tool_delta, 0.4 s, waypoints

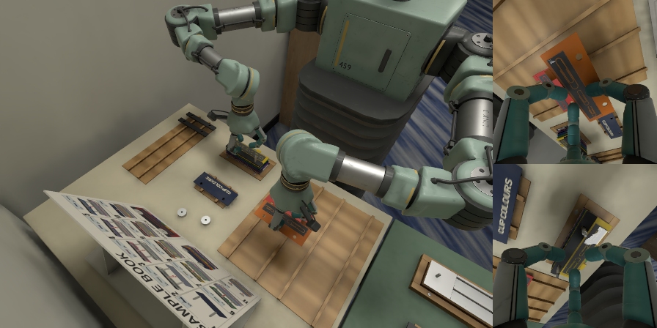R -2 639 598, 3 100 2, 62 -3 78, 31, tips 0 -24 133, 21 12 132, -20 11 132. L 105 616 339, 1 100 1, -62 1 -79, 26, tips 0 25 133, 15 -11 132, -15 -11 132. Base. Camera 708, 1 77 64, 100 -1 0

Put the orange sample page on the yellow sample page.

R641509482496501500499t500501499i499500500m500501500 L362403501495500500485t500495498i498503498m502503498
